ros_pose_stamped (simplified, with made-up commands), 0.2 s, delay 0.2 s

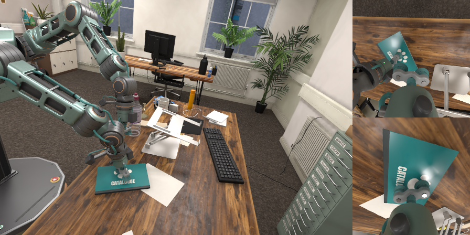R 701 -26 666, 13 17 -98, -85 53 -2, 40. L 657 60 772, 12 -20 -97, 17 97 -18, 40. Camera 942 -505 1191, -15 88 -45, 96 24 15
right_pose: {position: {x: 0.7012, y: -0.0255, z: 0.6660}, orientation: {x: -0.485, y: 0.868, z: 0.041, w: 0.100}}
right_gripper: {position: 0.0400}
left_pose: {position: {x: 0.6572, y: 0.0596, z: 0.7724}, orientation: {x: 0.079, y: 0.990, z: -0.095, w: 0.070}}
left_gripper: {position: 0.0400}

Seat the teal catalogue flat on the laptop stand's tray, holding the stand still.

right_pose: {position: {x: 0.6854, y: -0.0492, z: 0.7577}, orientation: {x: -0.414, y: 0.889, z: 0.044, w: 0.193}}
left_pose: {position: {x: 0.6648, y: 0.0413, z: 0.7497}, orientation: {x: 0.232, y: 0.965, z: -0.087, w: 0.089}}
